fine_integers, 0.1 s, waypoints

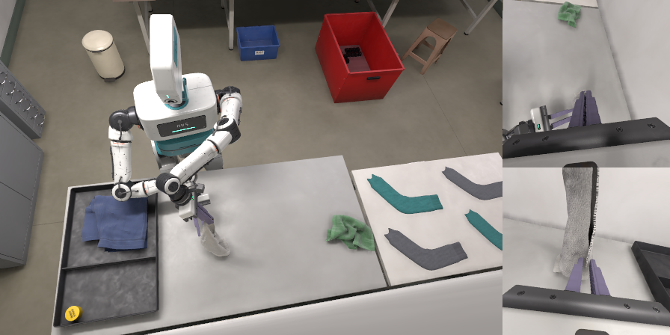R 547 -30 86, 92 -3 -38, -3 -100 0, 16. L 567 12 308, 34 40 -85, 94 -19 28, 3. Base. Camera 915 -7 1429, -41 19 -89, 30 95 7
54694,-3011,8648,25948,-352,17405,1631,56723,1180,30796,-22163,-19395,-8210,277,0,0,0

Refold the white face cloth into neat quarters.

54584,-2942,8695,25996,-227,17436,1366,56711,1169,30810,-22140,-19422,-8203,162,37,-2,9
